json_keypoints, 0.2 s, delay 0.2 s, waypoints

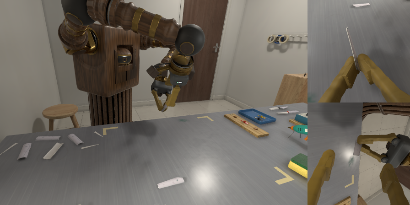R 510 -243 174, -35 46 -82, -41 71 57, 77. L 463 -192 85, 41 -70 -58, -73 -63 25, 0. Camera 693 -744 344, -41 83 -37, 89 46 4
{"right": {"points": [551.3, -298.2, 272.4, 529.5, -277.7, 146.6, 490.1, -208.8, 201.7]}, "left": {"points": [413.4, -107.0, 153.9, 455.5, -197.9, 87.1, 470.1, -185.2, 82.0]}}

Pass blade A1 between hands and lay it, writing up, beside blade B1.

{"right": {"points": [531.0, -271.2, 216.3, 502.7, -239.8, 99.3, 476.0, -193.0, 136.7]}, "left": {"points": [413.8, -106.4, 153.4, 455.7, -197.7, 87.0, 470.2, -185.1, 81.7]}}
